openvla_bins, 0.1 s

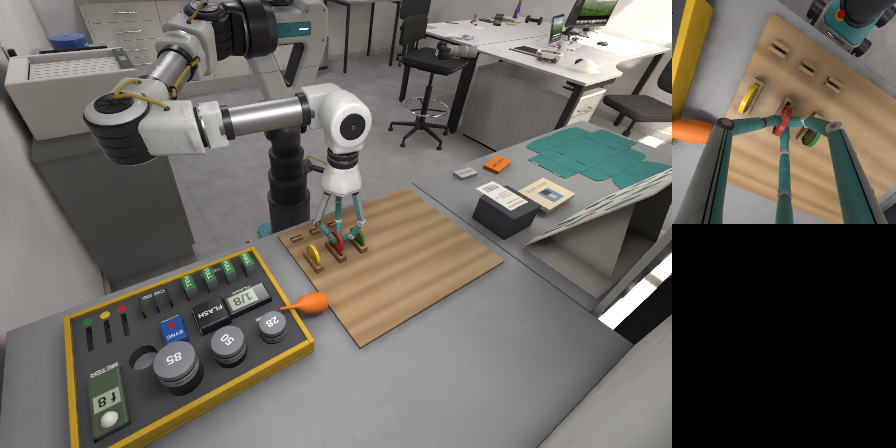R 5 32 787, -4 75 66, 84 -34 43, 2, tips 0 -11 198, 4 4 199, -5 4 198. Base. Camera 598, 5 -76 -65

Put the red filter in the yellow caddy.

121 123 117 128 128 128 14 128 128 128 128 128 128 128 128 128 128 128 128
